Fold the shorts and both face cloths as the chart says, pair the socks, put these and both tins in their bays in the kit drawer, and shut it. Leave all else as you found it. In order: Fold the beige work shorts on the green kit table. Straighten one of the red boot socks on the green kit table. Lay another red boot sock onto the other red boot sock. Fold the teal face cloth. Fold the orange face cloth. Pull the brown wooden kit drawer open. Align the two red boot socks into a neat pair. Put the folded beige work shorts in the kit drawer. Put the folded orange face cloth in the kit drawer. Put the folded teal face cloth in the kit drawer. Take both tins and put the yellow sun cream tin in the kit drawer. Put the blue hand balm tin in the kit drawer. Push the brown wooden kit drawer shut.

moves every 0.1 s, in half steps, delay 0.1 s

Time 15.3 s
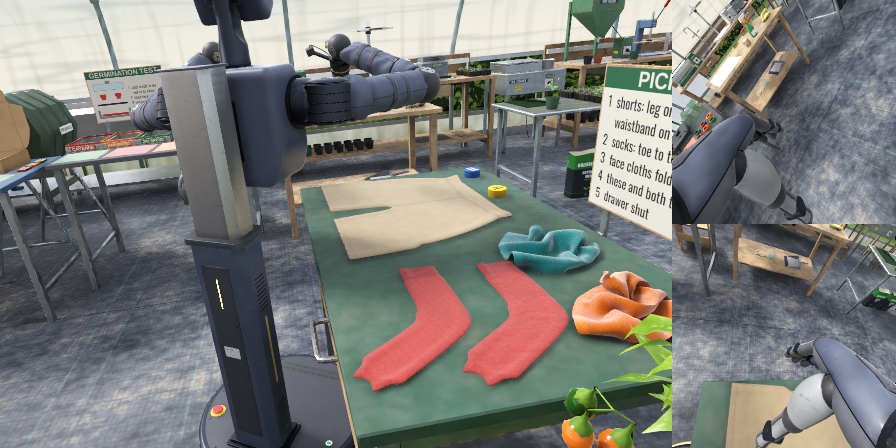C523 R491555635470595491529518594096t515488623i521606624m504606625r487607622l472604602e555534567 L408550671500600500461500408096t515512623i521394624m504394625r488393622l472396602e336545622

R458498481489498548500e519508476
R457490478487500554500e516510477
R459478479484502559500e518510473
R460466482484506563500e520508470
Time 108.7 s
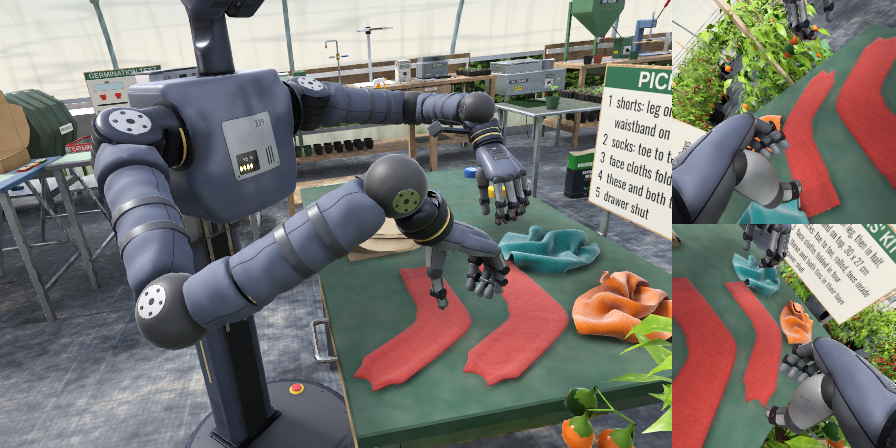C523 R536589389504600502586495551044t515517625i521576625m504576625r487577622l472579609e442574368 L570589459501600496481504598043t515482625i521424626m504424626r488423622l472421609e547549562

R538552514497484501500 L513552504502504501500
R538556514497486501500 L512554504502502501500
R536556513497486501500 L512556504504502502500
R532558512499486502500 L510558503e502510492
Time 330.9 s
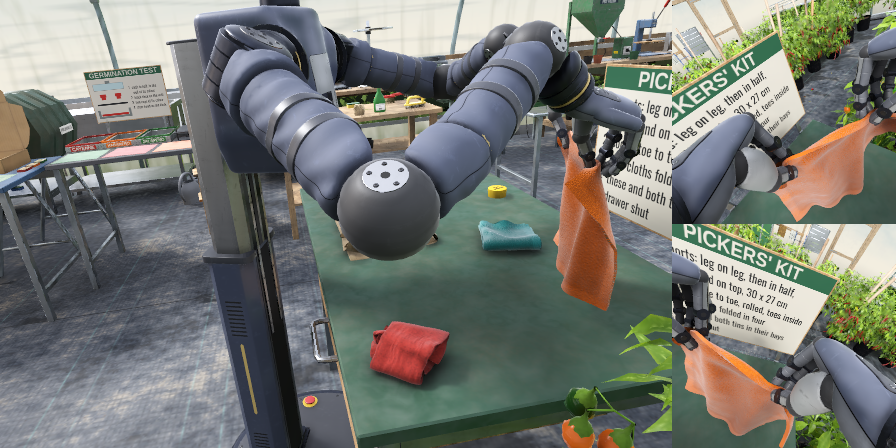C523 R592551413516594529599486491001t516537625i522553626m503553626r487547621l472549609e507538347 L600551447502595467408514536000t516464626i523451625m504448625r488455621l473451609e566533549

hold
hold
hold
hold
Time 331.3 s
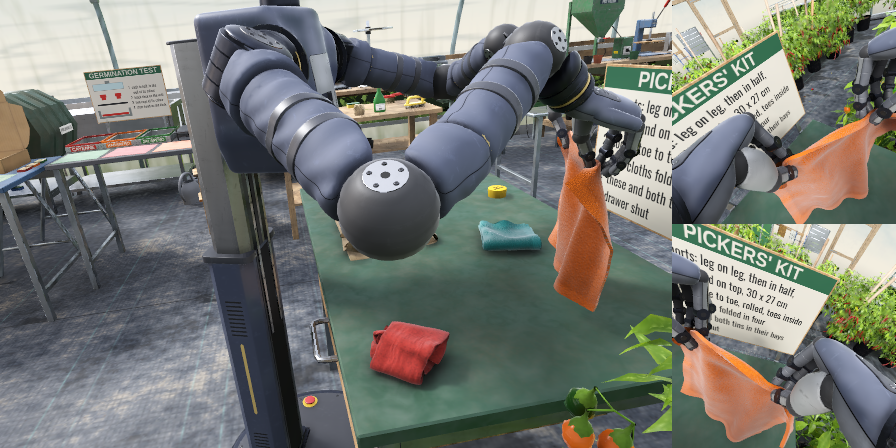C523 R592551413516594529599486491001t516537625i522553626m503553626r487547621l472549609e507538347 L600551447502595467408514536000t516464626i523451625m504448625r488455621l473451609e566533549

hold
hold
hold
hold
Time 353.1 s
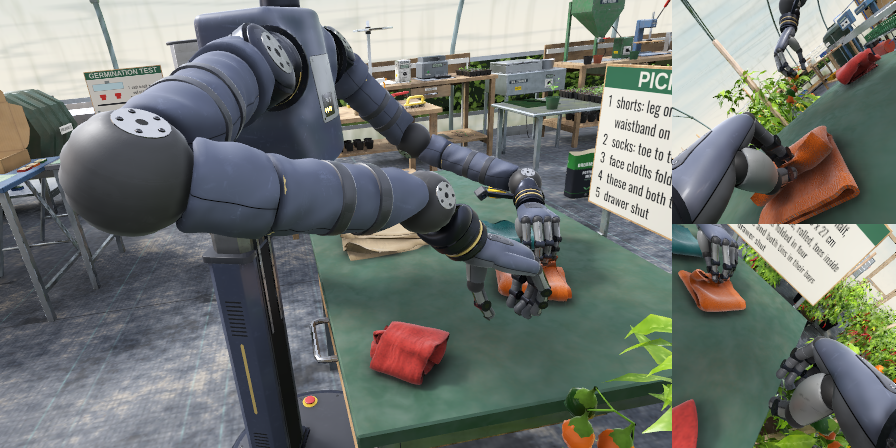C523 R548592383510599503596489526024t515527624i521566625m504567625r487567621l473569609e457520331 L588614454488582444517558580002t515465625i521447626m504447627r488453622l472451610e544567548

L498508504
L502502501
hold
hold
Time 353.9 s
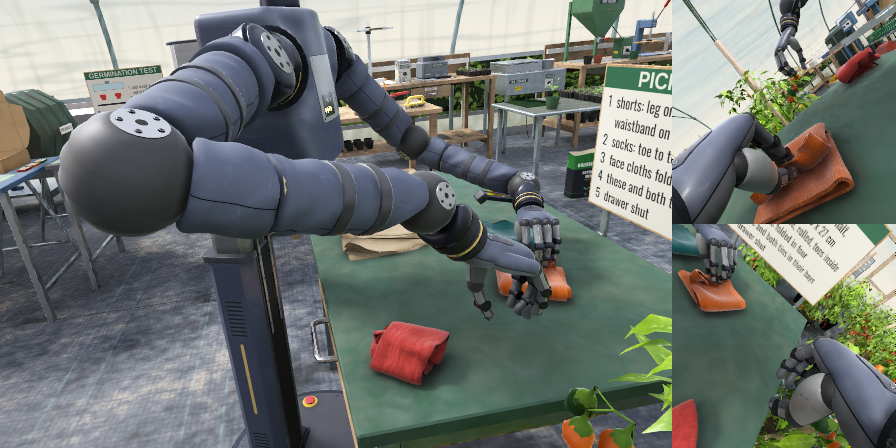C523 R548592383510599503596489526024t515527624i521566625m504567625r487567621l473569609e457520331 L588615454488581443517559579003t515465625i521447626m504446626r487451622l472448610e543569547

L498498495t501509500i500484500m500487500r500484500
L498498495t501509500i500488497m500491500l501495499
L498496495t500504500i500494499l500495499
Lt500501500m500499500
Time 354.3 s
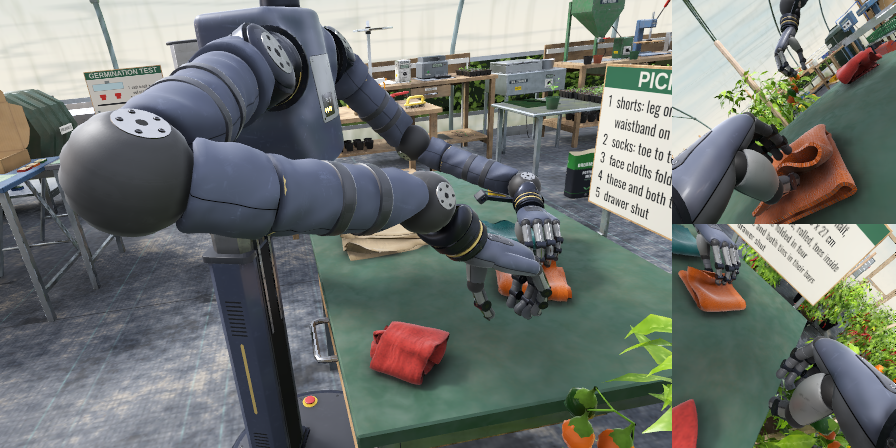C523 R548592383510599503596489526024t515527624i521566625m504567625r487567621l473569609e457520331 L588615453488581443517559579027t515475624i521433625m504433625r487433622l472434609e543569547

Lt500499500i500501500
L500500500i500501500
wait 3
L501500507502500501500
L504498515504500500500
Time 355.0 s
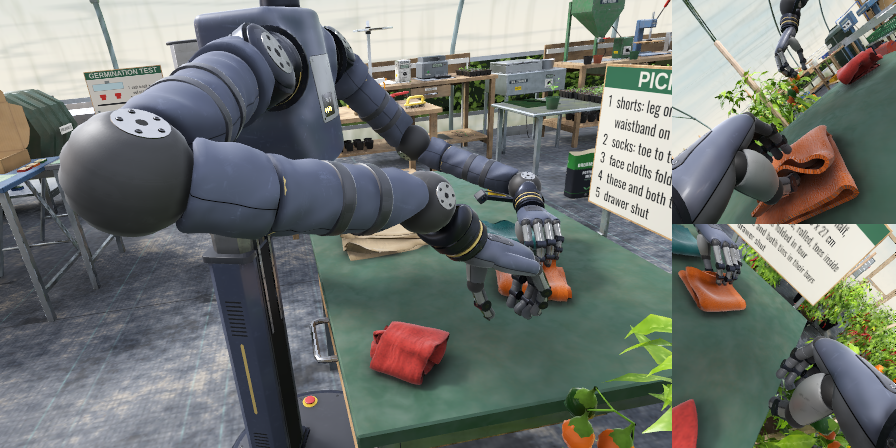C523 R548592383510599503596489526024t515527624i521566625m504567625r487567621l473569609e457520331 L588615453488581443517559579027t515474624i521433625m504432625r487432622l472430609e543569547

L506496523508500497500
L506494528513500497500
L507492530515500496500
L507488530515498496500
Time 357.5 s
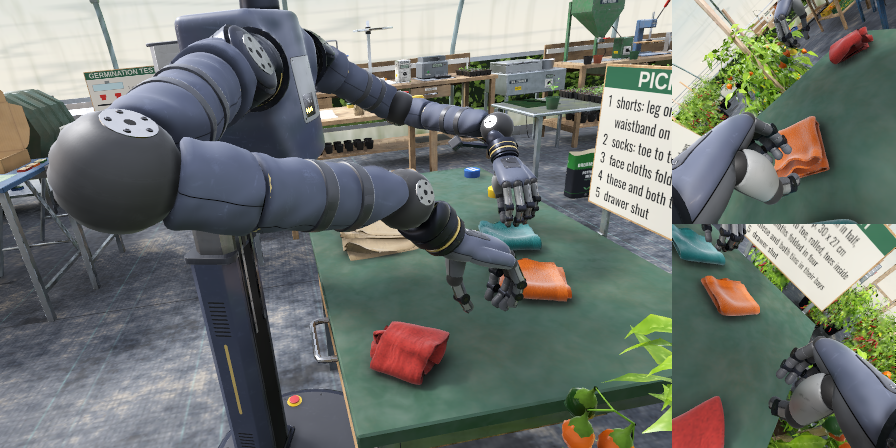C523 R541592390510599504594490531024t515527624i521566625m504567625r487567621l473569609e453520333 L580598475500598479500521598027t515474624i521433625m504432625r487432622l472430609e537548569

L497498501 B442498535
R500498500 B437498537
B434498538
B434497541
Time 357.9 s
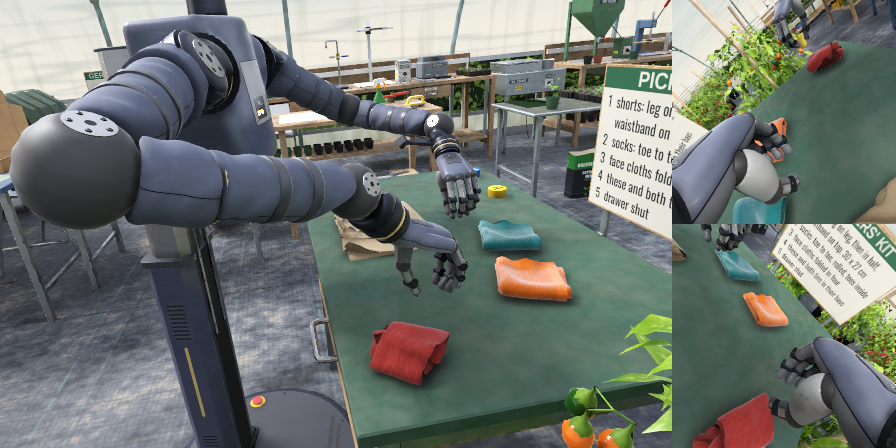C523 R523592404509599505590490541024t515527624i521566625m504567625r487567621l473569609e443521338 L553598493502598479489521597027t515474624i521433625m504432625r487432622l472430609e502548581

B436497540
B439498536
B443498532
B449498530
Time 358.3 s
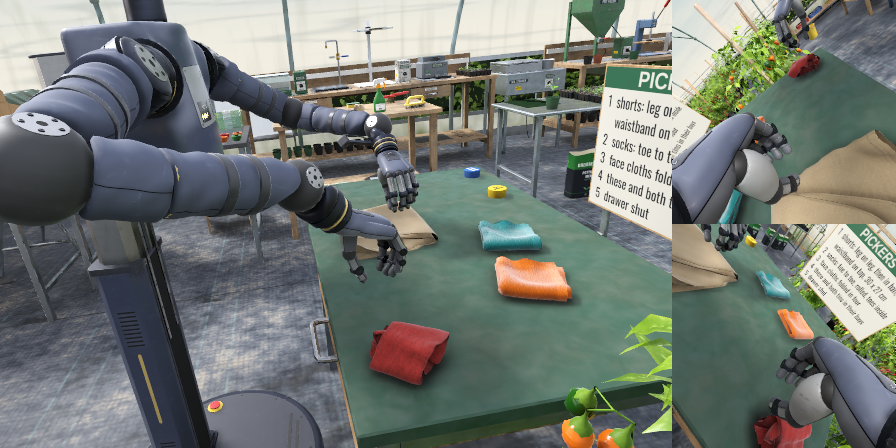C523 R503591417509599506585489552024t515527624i521566625m504567625r487567621l473569609e432521341 L521597508505598479478521595027t515474624i521433625m504432625r487432622l472430609e460548590

B457499526
B467499519
B477499514
R505504498 L507504499 B487500508
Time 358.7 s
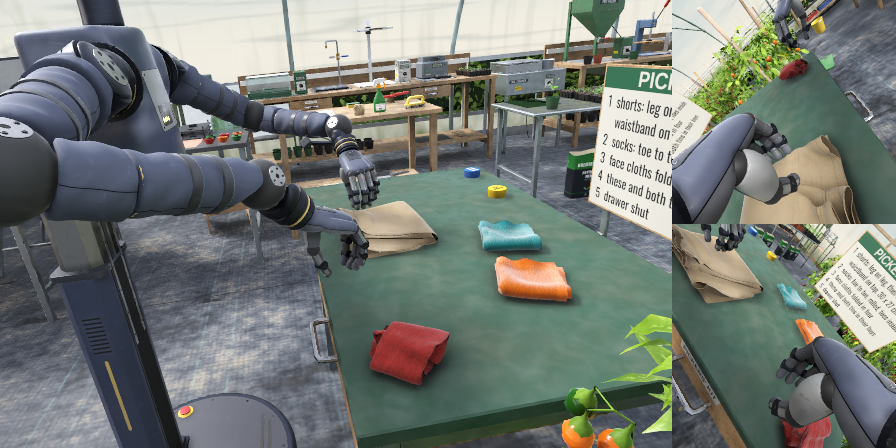C523 R489591423509599507581489558024t515527624i521566625m504567625r487567621l473569609e423521343 L501597516507598480470521593027t515474624i521433625m504432625r487432622l472430609e431548593

hold
hold
hold
hold
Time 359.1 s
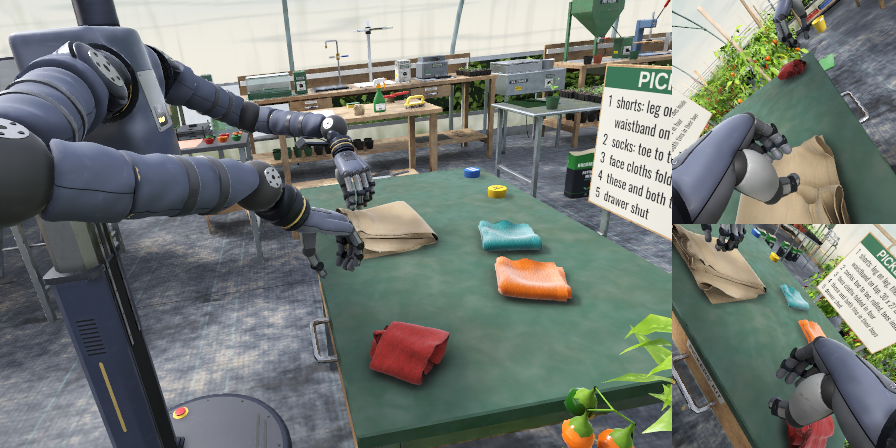C523 R488592423508599507580489559024t515527624i521566625m504567625r487567621l473569609e422520343 L500598516506598480470521593027t515474624i521433625m504432625r487432622l472430609e427548593

hold
hold
hold
hold
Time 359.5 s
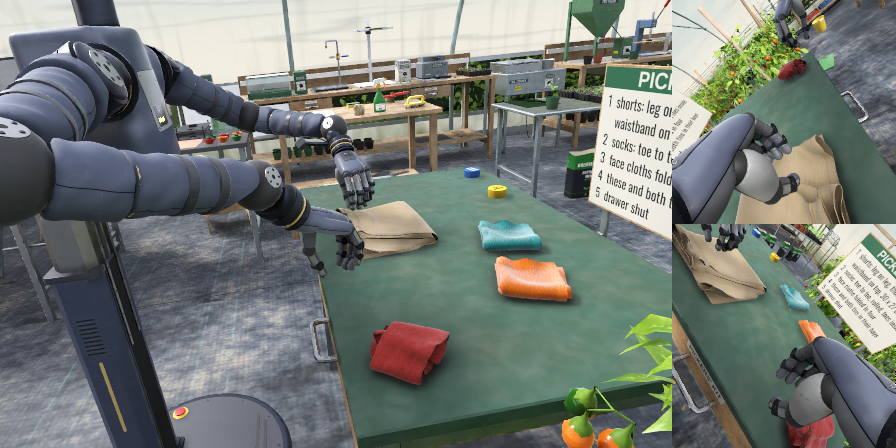C523 R488591423508599507580489559024t515527624i521566625m504567625r487567621l473569609e422520343 L499597516507598480470521593027t515474624i521433625m504432625r487432622l472430609e427548593

Rt503501500i500503501
Rt526513498i501519501m500511503r500504501
Rt546532486i503548493m500534504r499524503l497509500
Rt546549470i505561481m500564493r497553495l492527496
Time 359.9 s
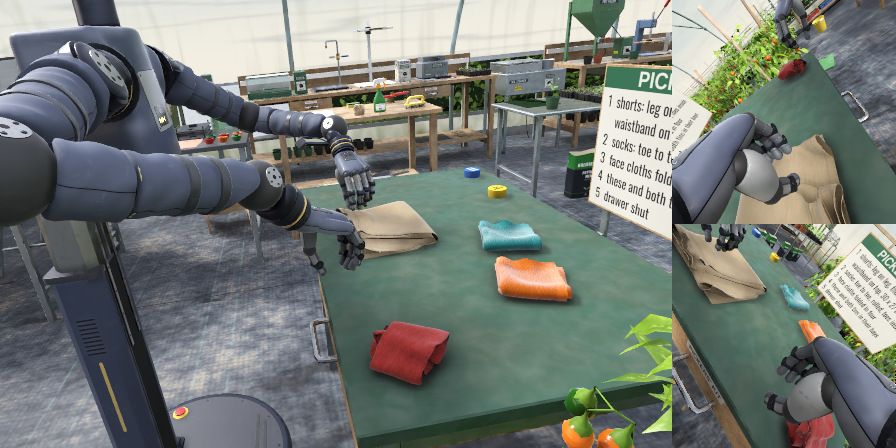C523 R488592424508599507580489559028t531533624i521579627m504573627r487570622l472570609e422520343 L499597516507598480470521593027t515474624i521433625m504432625r487432622l472430609e427548593

Rt522557458i504553473m501570476r496564480l489542486
Rt496547463i503527481m501544479l492537482
Rt488528477i501510491m501517487r499521486l496524483
Rt495509492i500502497m500506494r499509492l499507493
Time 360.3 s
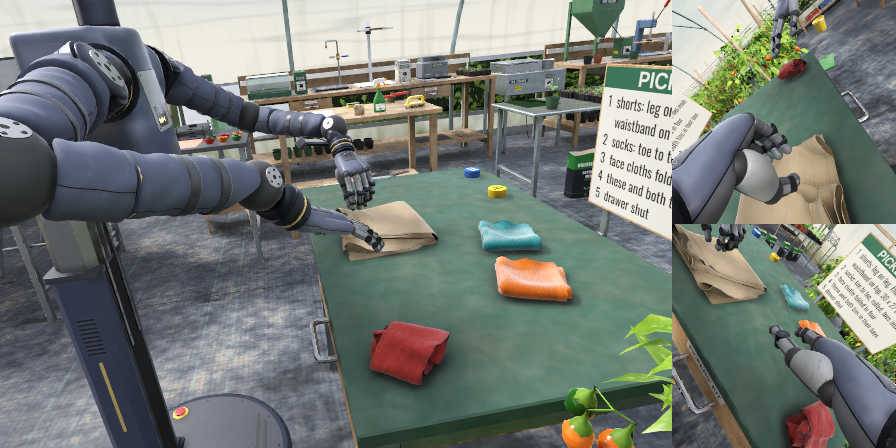C523 R488592424508599507580489559031t564597579i526639602m504647609r483636606l462614594e422520343 L499597516506598480470521593027t515474624i521433625m504432625r487432622l472430609e426548593

Rt500501499i499487508m500496502r500502498l500501498
Rt503497502i498463513m500473512r501484509l501493505
Rt501497504i497453507m500449510r503458513l504475509
Rt503496503i498460497m500448499r503448504l506460505
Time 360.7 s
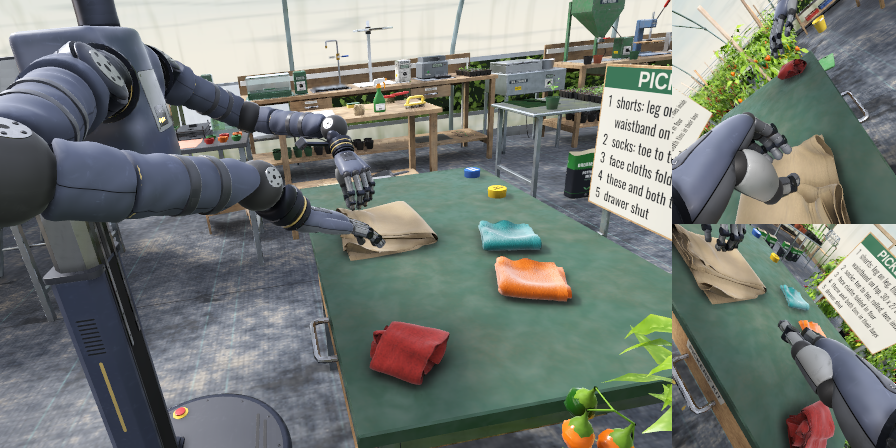C523 R488592424508599507580489559007t562600576i525613613m505630617r484630609l462613593e422520343 L499597516507598480470521593027t515474624i521433625m504432625r487432622l472430609e426548593

Rt503497502i499476492m500466493r502460495l505464497
Rl503479494
Rt501499501m500495498r501493497
Rt500499501r500496498l501496497
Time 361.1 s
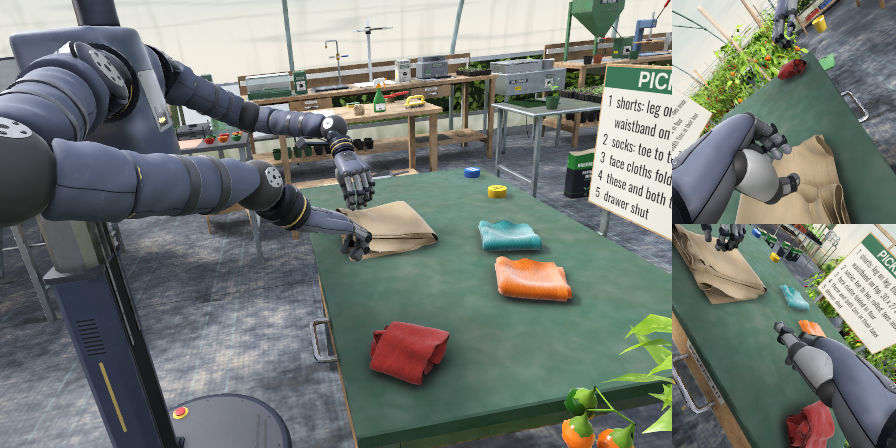C523 R488592424508599507580489559000t565596579i523581605m505585612r486581608l467572594e422520343 L499597516507598480470521593027t515474624i521433625m504432625r487432622l472430609e427548593

R495500502501502498500
R487502504503504495500
R475504510504508491500
R463508515506512487500
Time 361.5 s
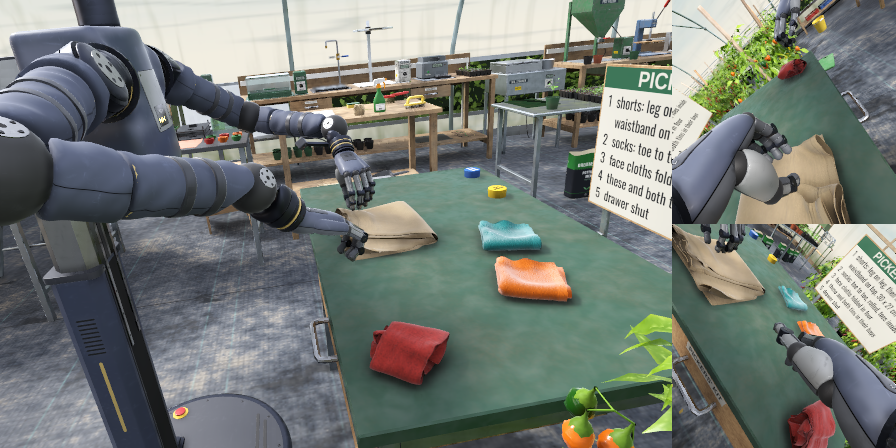C523 R487592424511599508581486557000t564596580i523580605m505584611r486578606l469569591e421520343 L499597516506598480470521593027t515474624i521433625m504432625r487432622l472430609e427548593

R456514521508516484500
R453518523509518482500
R453522526510518480500
R458526526511518479500
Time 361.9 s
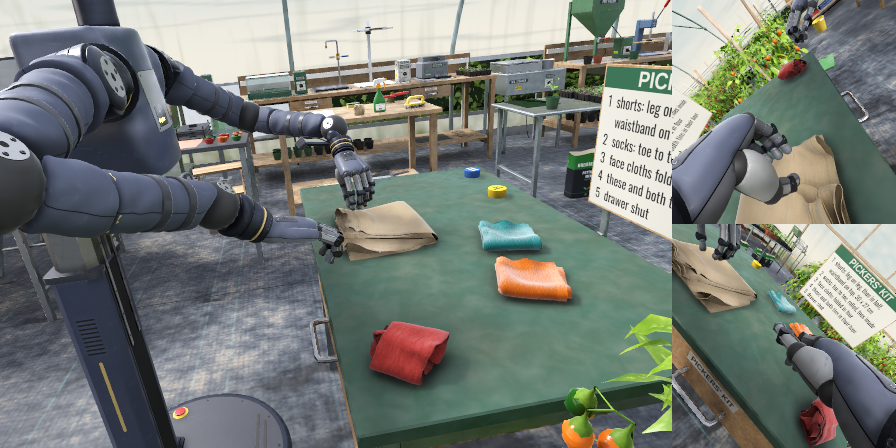C523 R477595429524596512585473545000t564596580i523580605m505584611r486578606l468569591e419522342 L499597516506598480470521593027t515474624i521433625m504432625r487432622l472430609e427548593

R462530526511518479500
R464532527509518478500
R465538529507516477500
R467548530507512477500
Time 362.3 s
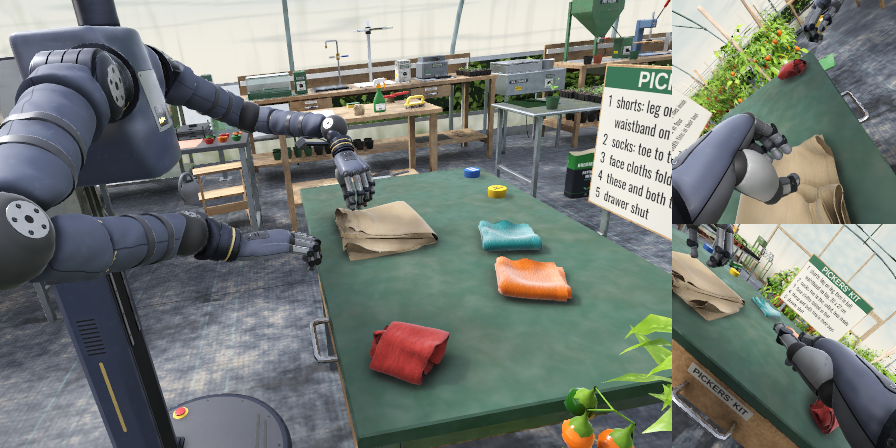C523 R469602435541590514585456530000t564596580i523580605m505584611r486578606l468569591e414537346 L499597516506598480470521593027t515474624i521433625m504432625r487432622l472430609e427548593

R469558531506510479500
R470566534504510478500e461584550
R471572535504512478500e464582558
R475576532504512478500e466578563
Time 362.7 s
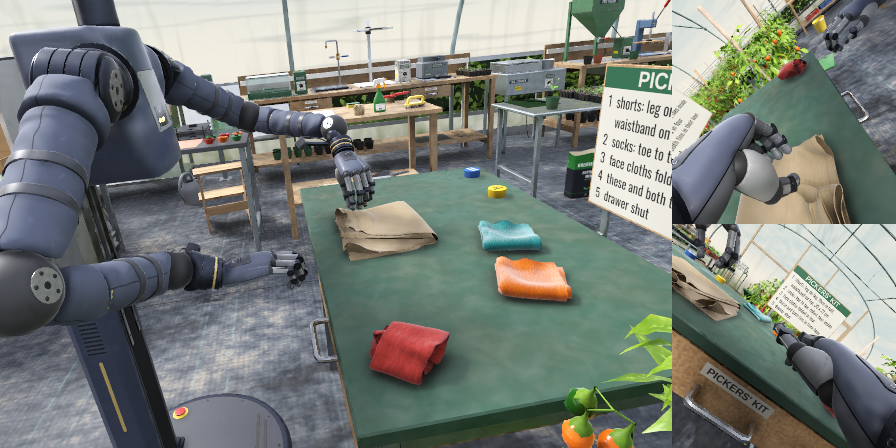C523 R463615442557581514578441521000t565596580i523580605m505584611r486578606l468569591e405556355 L499597516507598480470521593027t515474624i521433625m504432625r487432622l472430609e427548593

R479578529504510478500
R484576528504510478500
R492574525505508480500
R504572520504506482500
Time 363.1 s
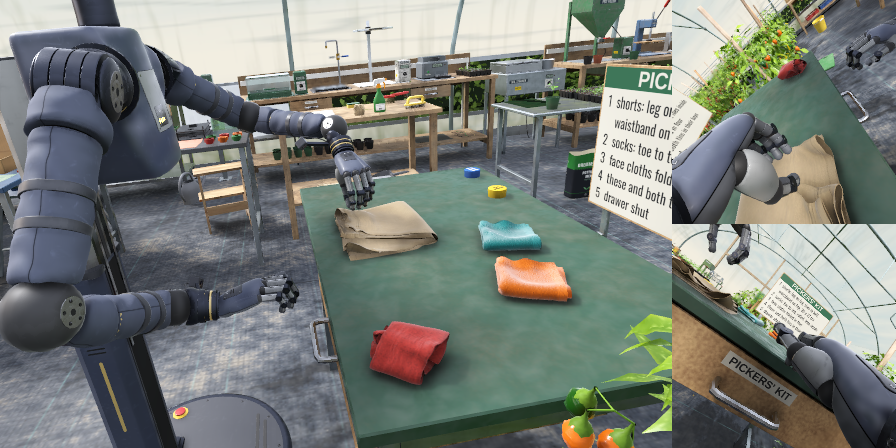C523 R459631448571569512568428512000t565596580i523580605m505584611r486578606l468569591e398572370 L499597516507598480470521593027t515474624i521433625m504432625r487432622l472430609e427548593

R515566514502504483500
R526562511501500485500
R531554509502500487500
R528540507502500492500
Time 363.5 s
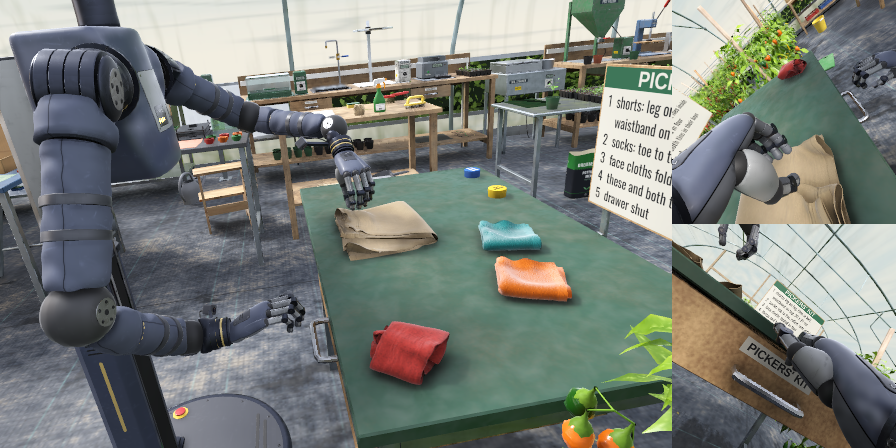C523 R463645452580559512558419509000t565596580i523580605m505584611r486578606l468569591e399582384 L499597516507598480470521593027t515474624i521433625m504432625r487432622l472430609e427548593

R519524503500500496500
R507510499
hold
hold
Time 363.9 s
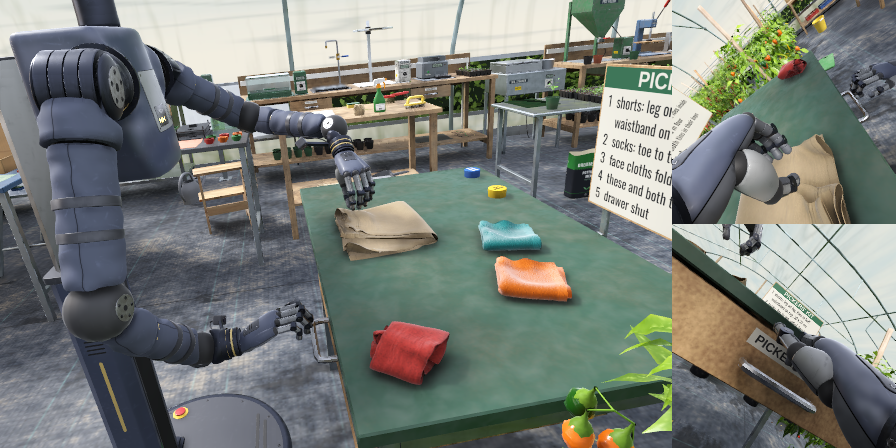C523 R467650452582556513555417509000t565596580i523580605m505584611r486578606l468569591e401585391 L499597516507598480470521593027t515474624i521433625m504432625r487432622l472430609e427548593

R500500500500500500500
Ri499497502m499497502r501497502l499498502
Rl500498501
Rm500497502r501497502l502498501
Ri499497502m500497502r500497502l502498501
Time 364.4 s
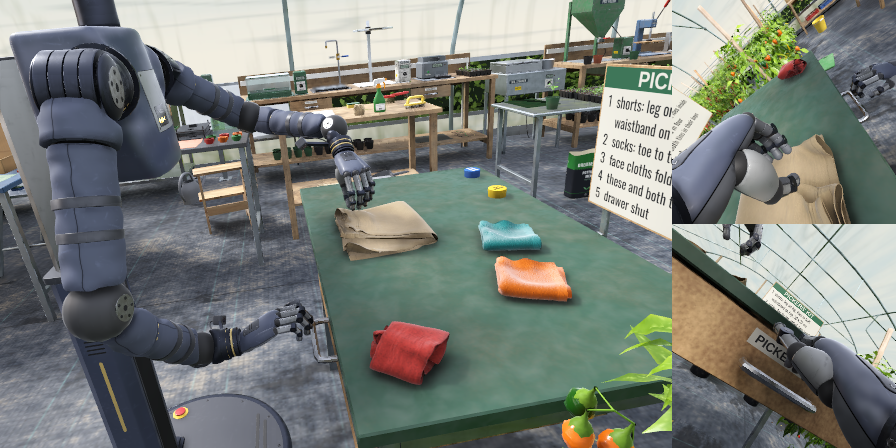C523 R467650452582556513555417509000t565596580i522578607m504582613r487576608l468567592e401585391 L499597516507598480470521593027t515474624i521433625m504432625r487432622l472430609e427548593

Rm500497502r500497502l502498501
Ri500497502m500497502r500497502l501498501
Ri500497502m500497502r500497501l501498501
Ri500497501m500497502r500497501l500498501
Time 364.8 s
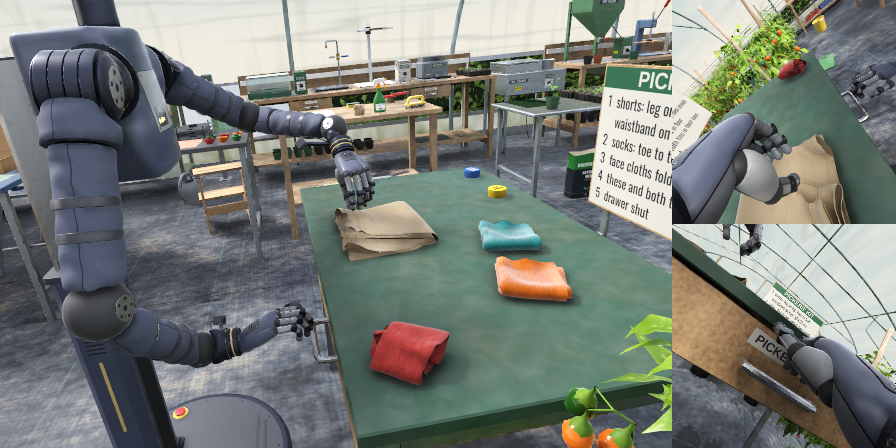C523 R467650452582556513555417509000t565596580i522575609m504578616r487572611l471565594e401585391 L499597516507598480470521593027t515474624i521433625m504432625r487432622l472430609e427548593

Ri500497501m500497502r500497501l500498501
Ri500497501m500497501r501497501l500499501
Ri500497501m500497501r501497501l500500501
Ri500497501m500497501r500498501l500500501
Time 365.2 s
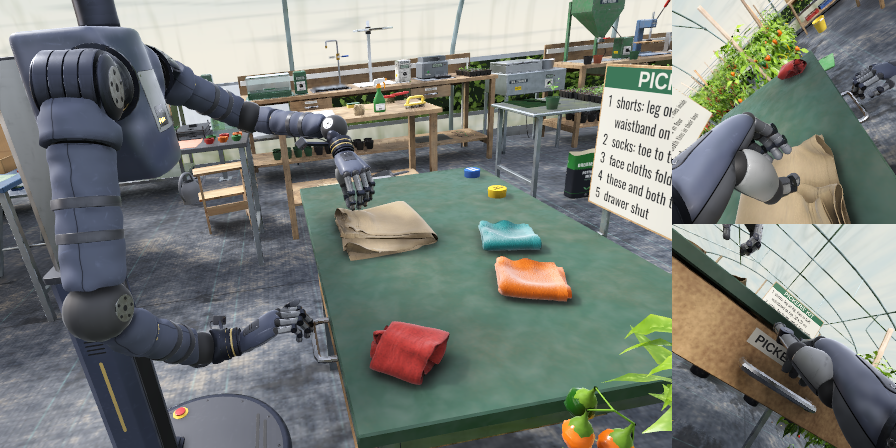C523 R467650452582556513555417509000t565596580i522571611m504574618r488568612l471563595e401585391 L499597516507598480470521593027t515474624i521433625m504432625r487432622l472430609e427548593

Ri500497501m500497501r500499501l500501501
Ri500497501m500497501r500501502l500501501
Ri500497501m500498501l500501501
Ri499497501m500500502r500501502l500501501
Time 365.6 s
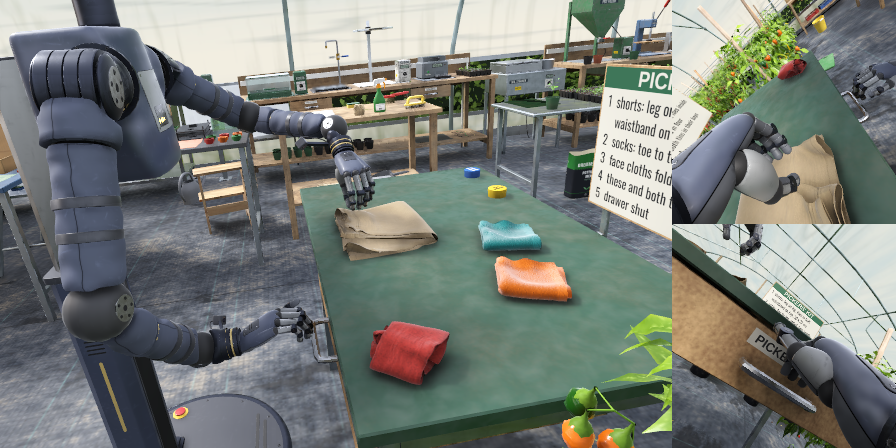C523 R467650452582556513555417509000t565596580i522567612m504571619r488568614l471564596e401585391 L499597516507598480470521593027t515474624i521433625m504432625r487432622l472430609e427548593

Ri499497501r500502502l500501501
Ri500497501m500502502l500501501
Ri500497501r500502502l500501501
Ri500497501m500502502r500502502l500501501
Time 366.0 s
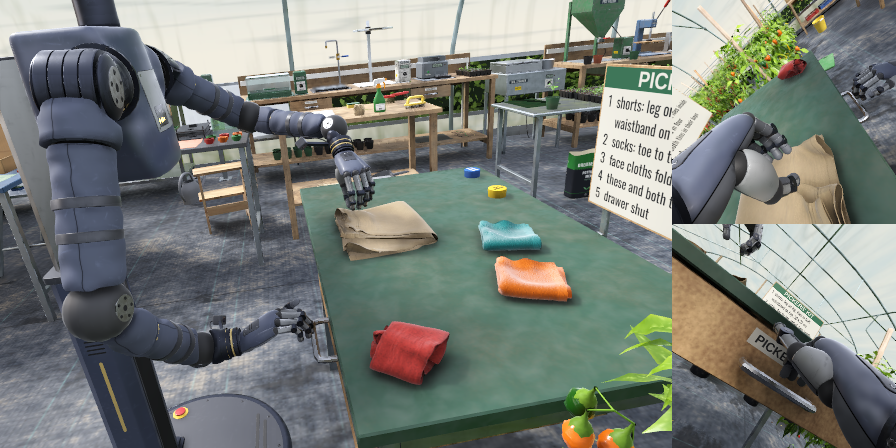C523 R467650452582556513555417509000t565596580i521563614m504572622r488570616l471565598e401585391 L499597516507598480470521593027t515474624i521433625m504432625r487432622l472430609e427548593

Rl500501501
Ri500500501m500502502r500502501l500501501
Ri500501502m500502502r500502501l500501501
Ri500503503m500502502r500505503l500503502
R506504501i500503503l500503502
R512508504501500498500i500504503m500501500r500504502l500503502
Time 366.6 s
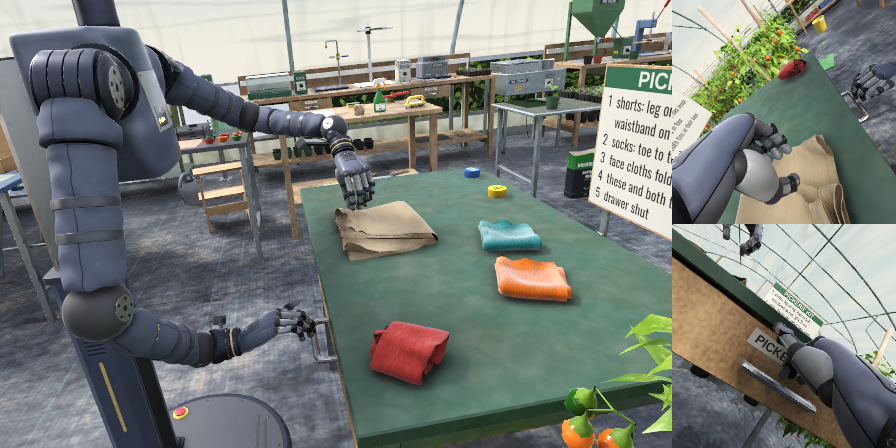C523 R467650452582556513555417509000t565596580i521563617m504576625r488574619l471568600e401585391 L499597516507598480470521593027t515474624i521433625m504432625r487432622l472430609e427548593

R513508504i500504503l500503502
R513508504499500497500i500504503l500503502
R508506502i500504503l499503502
Ri500504502l499503502
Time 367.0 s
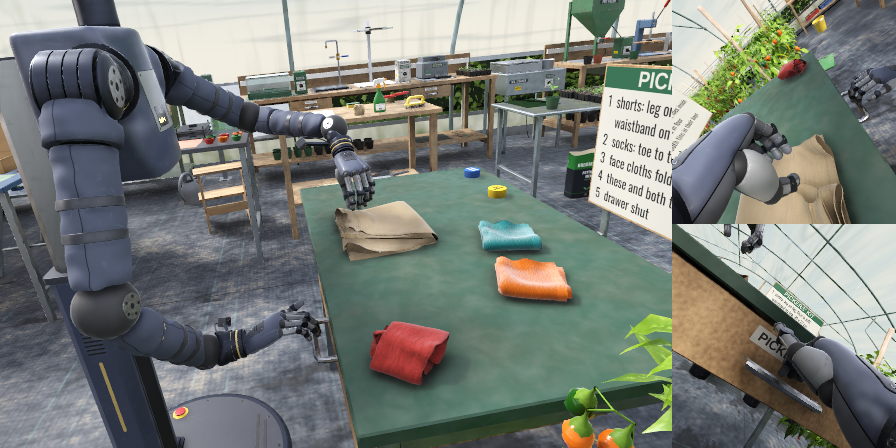C523 R470651453583555513554416508000t565596580i521568621m504576625r488578621l471572603e403586394 L499597516507598480470521593027t515474624i521433625m504432625r487432622l472430609e427548593

Ri500504502l499503502
Ri500504502l500504501
Ri501505497m501504494r499500495l499499497
Ri502504482m501508486r499500485l499489487
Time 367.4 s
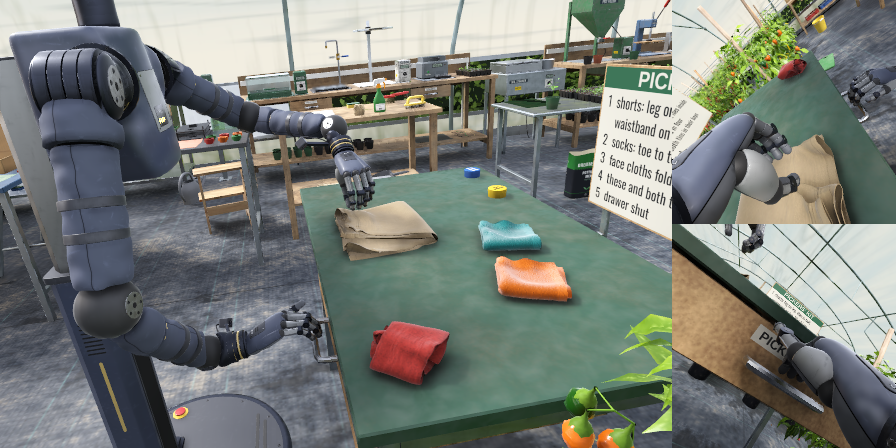C523 R470652453583554513554416509000t565596580i521574624m504577625r488578621l470577605e403586394 L499597516507598480470521593027t515474624i521433625m504432625r487432622l472430609e427548593

Ri502506483r499499486l498492488
Rm500505495r500502493
Ri500504496m500501498r500502498l499502497
Rm500500499l500501499
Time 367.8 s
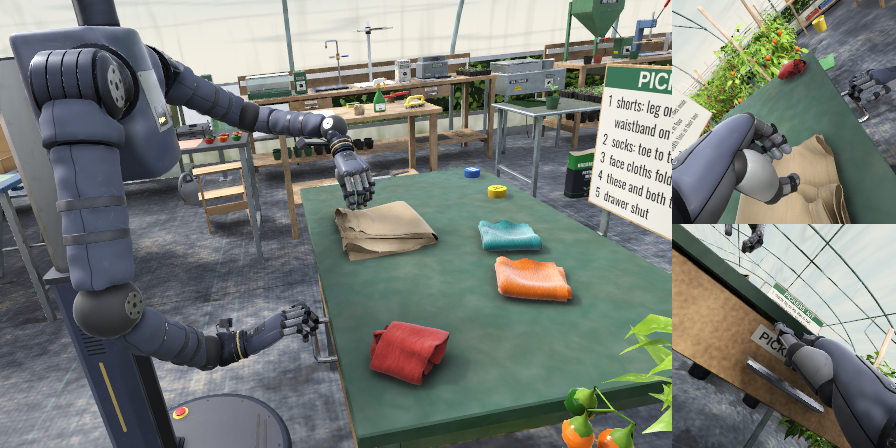C523 R470652453583555513554416509000t565596580i523580606m505584612r487578607l468568592e403586394 L499597516507598480470521593027t515474624i521433625m504432625r487432622l472430609e427548593

Ri500500499l500500499
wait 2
Rl498495503
Rl501495503
Rl503495503
Rl504498503
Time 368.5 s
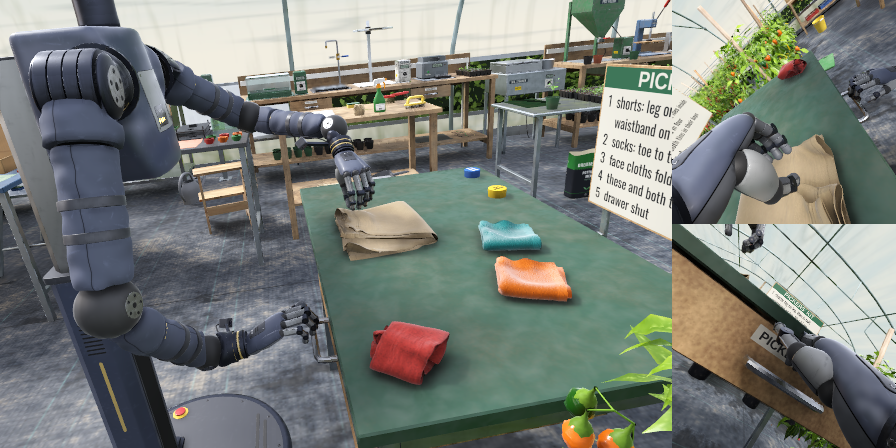C523 R470652453583555513554416509000t565596580i523580605m505584611r487579606l467565594e403586394 L499597516507598480470521593027t515474624i521433625m504432625r487432622l472430609e427548593

Rl502500503
Rl500502503
Rl500503503
Rl500503503
Rl500504503
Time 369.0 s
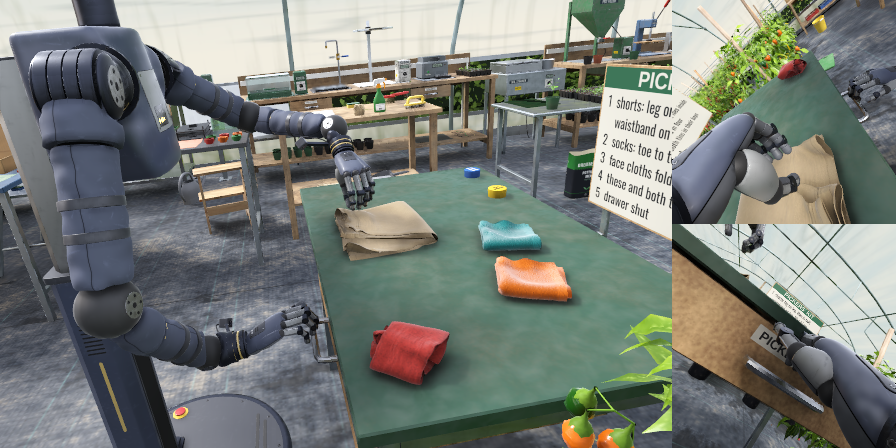C523 R470652453583555513554416509000t565596580i523580605m505584611r487579606l471566599e403586394 L499597516507598480470521593027t515474624i521433625m504432625r487432622l472430609e427548593

Rl500504502
Rl500504502
Rl500504502
R502500501l499503502
R504502500l499503502
R509502500l499504502
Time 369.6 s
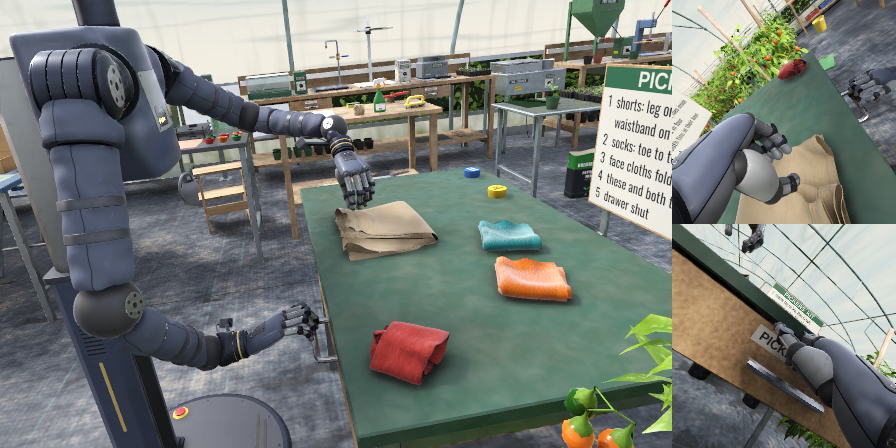C523 R470652453583554513554416509000t565596580i523580605m505584611r487579606l471573603e403586394 L499597516507598480470521593027t515474624i521433625m504432625r487432622l472430609e427548593

R514504503l500504501
R519508503l500504501
R517512502l500504501
R514514503l500504501
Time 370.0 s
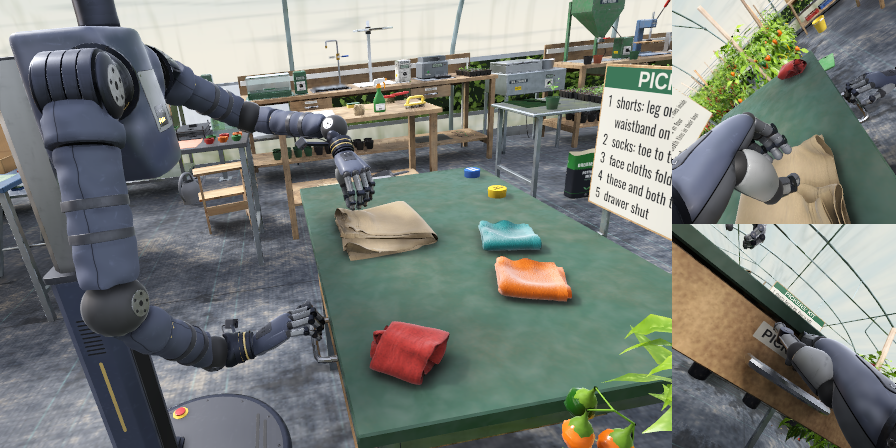C523 R473653454583554513554416509000t565596580i523580605m505584611r487579606l470578605e405587396 L499597516507598480470521593027t515474624i521433625m504432625r487432622l472430609e427548593

R510516503l500504501
R506518501l500504501
R503520499l499504501
R502522501l499504500
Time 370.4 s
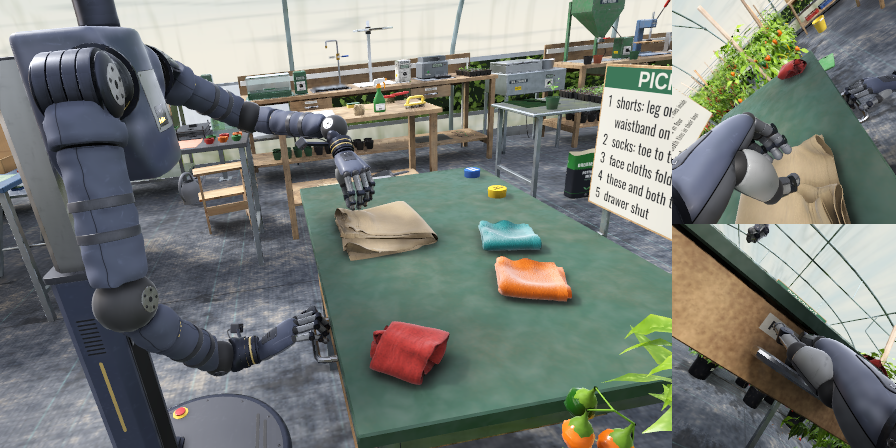C523 R475657454583554513554416509000t565596580i523580605m505584611r487579606l470584607e407588400 L499597516507598480470521593027t515474624i521433625m504432625r487432622l472430609e427548593

R500520500l499505500
R497516501l500505500
R496514498l500504500
R498510499l499505499
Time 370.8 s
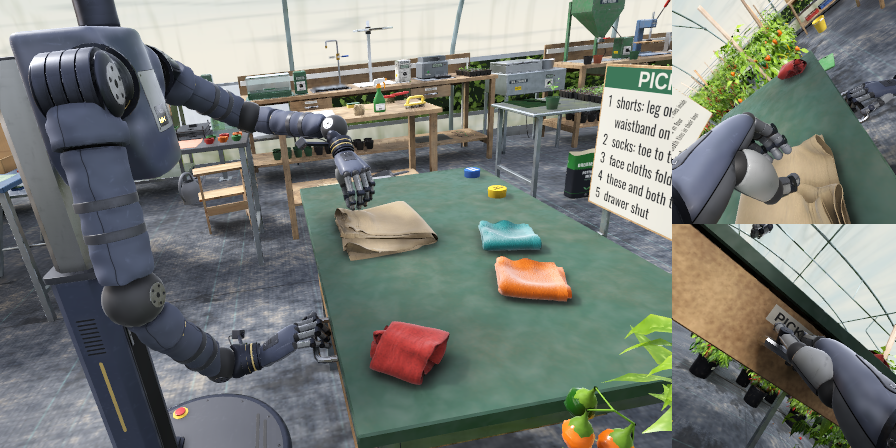C523 R475661454583554513554416509000t565596580i523580605m505584611r487579606l469591607e408589405 L499597516507598480470521593027t515474624i521433625m504432625r487432622l472430609e427548593

Rl499506499
R500502500l499506498
Rl499506498
Rl499508496
R498500499l499506497
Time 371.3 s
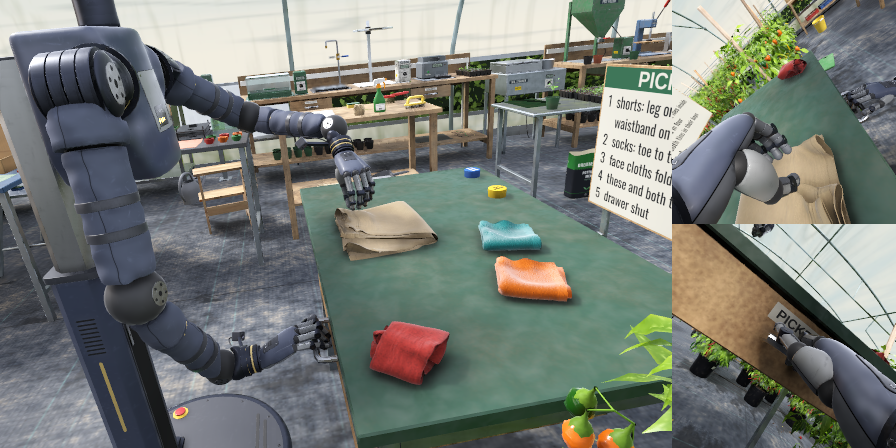C523 R475662454583554513554416509000t564596580i523580605m505584611r487579606l468599605e408590407 L499597516507598480470521593027t515474624i521433625m504432625r487432622l472430609e427548593

R492500498
R483500498501500503500
R472500497
R465500494498500504500
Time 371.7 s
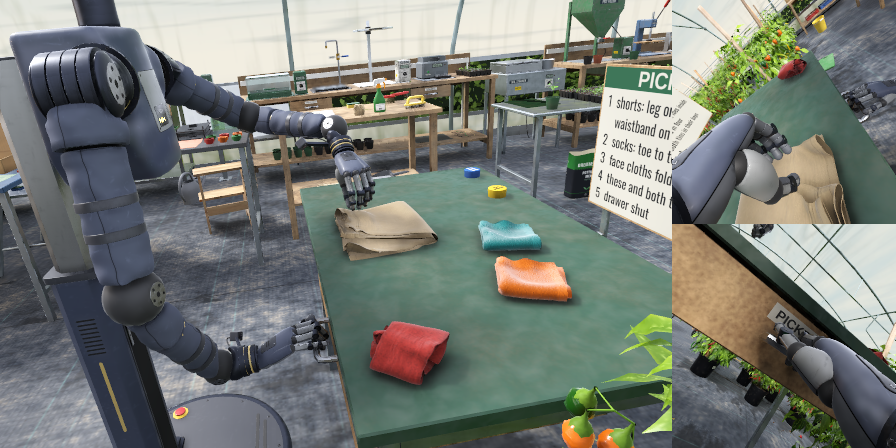C523 R473662454582555513555417508000t564596580i523580605m505584611r487579606l467605602e407589406 L499597516506598480470521593027t515474624i521433625m504432625r487432622l472430609e427548593

R453498492498500508500r500499499
R444496492499500511500r500498499
R442496491497500510500
R444498492497500510500
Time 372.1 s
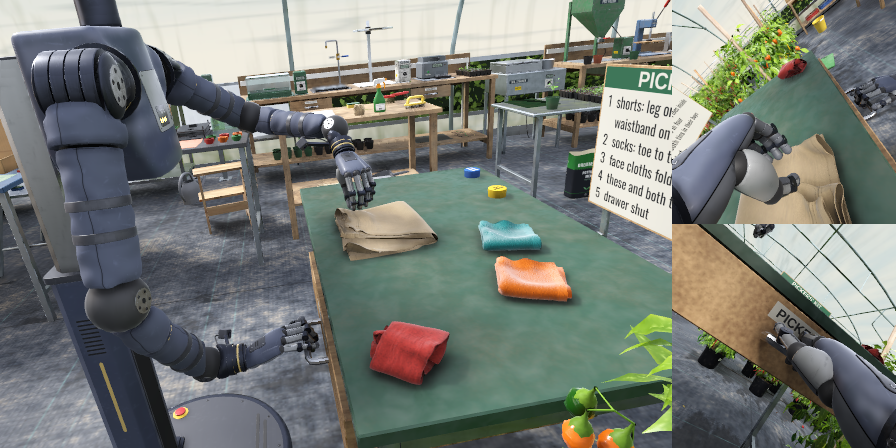C523 R466662453578561512560421509000t564596580i523583606m505584611r487580607l467605602e402588400 L500598517506598480470521593027t515474624i521433625m504432625r487432622l472430609e427548593

R445498493499500511500
R446498491499500511500i500497499
R445498490498500508500
R442498491498500508500
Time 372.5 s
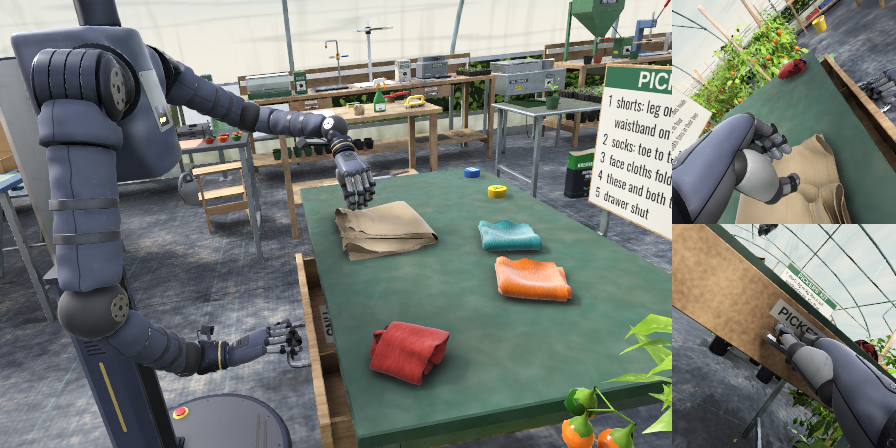C523 R456662451572568511567427510000t564596580i523583606m505584611r487580607l467605602e397586393 L500598516506598480470521593027t515474624i521433625m504432625r487432622l472430609e427548593

R444498492500500509500
R445498490500500509500
R445498490497500510500
R444498492497500510500r500498499
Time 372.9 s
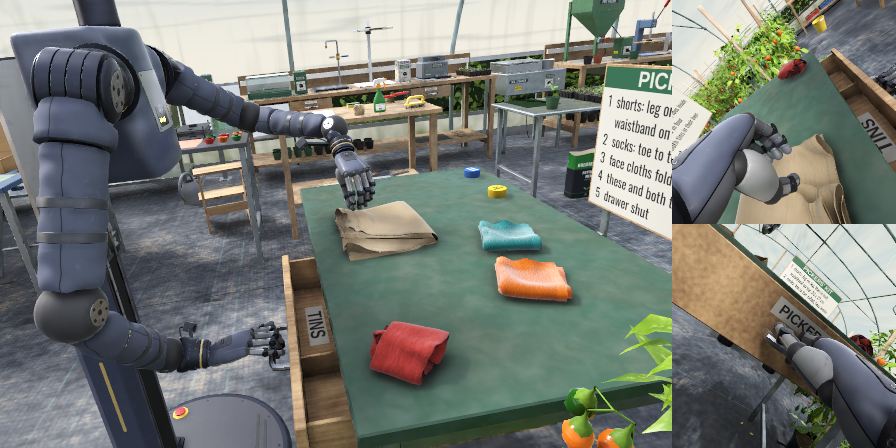C523 R446662450567574510573433511000t564596580i523583606m505584611r487580607l467605602e392584389 L500598516506598480470521593027t515474624i521433625m504432625r487432622l472430609e427548593

R444498492498500508500
R444496492500500509500
R445496490500500509500
R446496491498500508500
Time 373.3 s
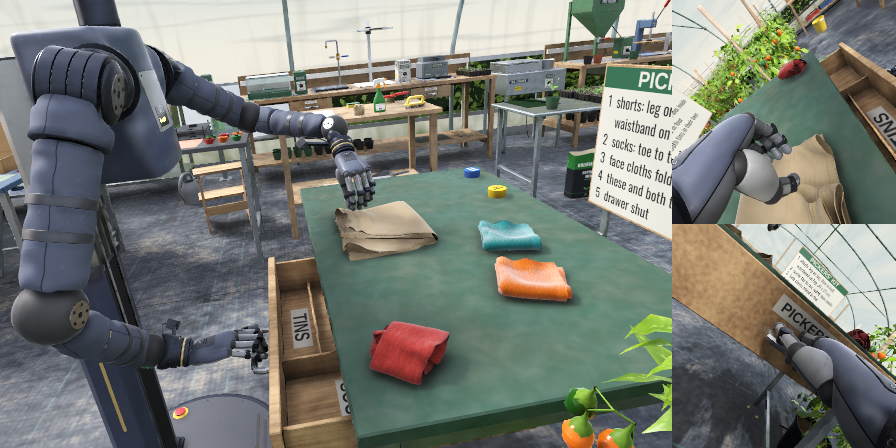C523 R436662448560579509579439512000t564596580i523583606m505584611r487581607l467605602e387581385 L500598516506598480470521593027t515474624i521433625m504432625r487432622l472430609e427548593

R445496493498500508500
R444496492500500509500
R446496491498500508500
R451496491499500506500
